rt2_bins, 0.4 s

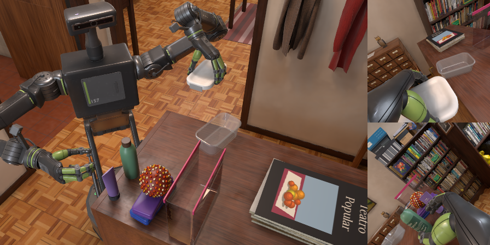R 565 -100 1257, -2 100 -7, 100 2 0, 47, tips 15 16 125, 23 78 126, 6 78 125, -10 40 67, -21 39 60. L 361 338 1304, 19 -17 -97, -77 -63 -4, 94, tips 15 10 124, 21 -99 125, 4 -99 125, -13 -99 121, -28 -106 101. Camera 1224 -35 1955, -69 24 -68, 33 94 -1

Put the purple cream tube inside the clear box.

0 186 115 125 150 129 159 131 128 128 128 128 128 128 128 128 128 128 128 128 128 128 128 128 128 128 128 128 128 45 128 128 128 128 128 128 128 128 128 128 128 128 128 128 128
